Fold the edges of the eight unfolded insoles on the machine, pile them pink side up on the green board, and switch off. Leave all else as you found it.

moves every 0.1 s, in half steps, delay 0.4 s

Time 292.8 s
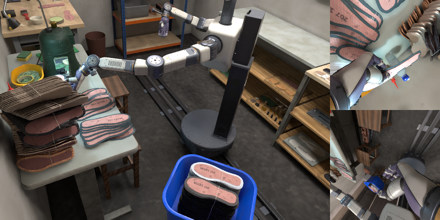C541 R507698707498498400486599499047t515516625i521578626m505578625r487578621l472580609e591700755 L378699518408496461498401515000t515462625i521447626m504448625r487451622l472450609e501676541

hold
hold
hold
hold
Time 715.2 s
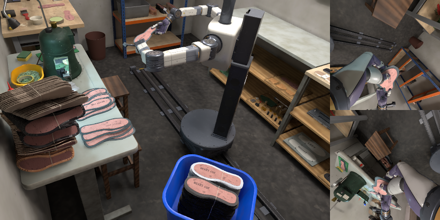C541 R490697710423499437490599510000t515536625i520550625m504550625r487548622l472549610e606674768 L469703667493488599505401488000t515463625i521448626m504447625r487450621l472449609e501667541

hold
Rt501513496i500495498r501498499
Rt500504499i500498500r500499500
Rt500499500i500501500m500501500r500501500l500501500
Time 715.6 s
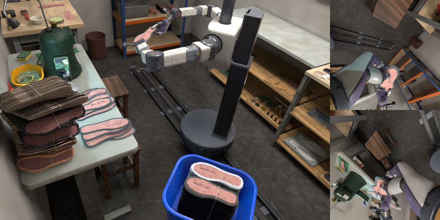C541 R490697710423499437490599510000t515536625i521550626m504551625r487548622l472549610e606674768 L469703667493487599505401488000t515462625i521448626m504448624r487450622l472449609e501667541

Rt500497500i500504501m500504500r500504500l500504500
Rt500495500i500507501m500506500r500505500l499505500
Rt500485499i500521499m500517500r500526501l500522500
Rt500481500i499521500m500521501r500527500l500526500
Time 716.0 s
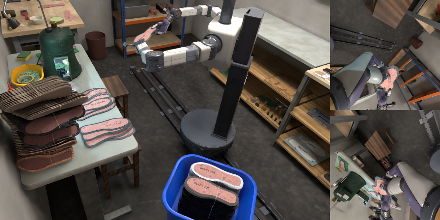C541 R490697710423499437490599510000t515535625i522551626m504551625r487548622l472549610e606674768 L469703667493488599505401488000t515463625i520448626m504448624r487451621l472449609e501667541

Rt500487500i499514499
Ri500509499m500511500l501511499
Ri500504499m500505500
hold
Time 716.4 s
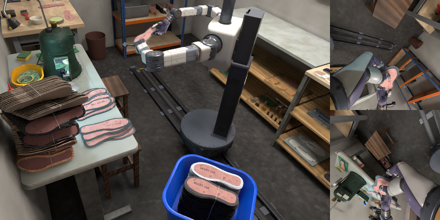C541 R490697710423499437490599510016t515529625i521560627m504559625r487558622l471557610e606674768 L469703667493488599505401488000t515463625i520448626m504448624r487450622l472449609e501667541

Rl500501500
hold
hold
R504500501
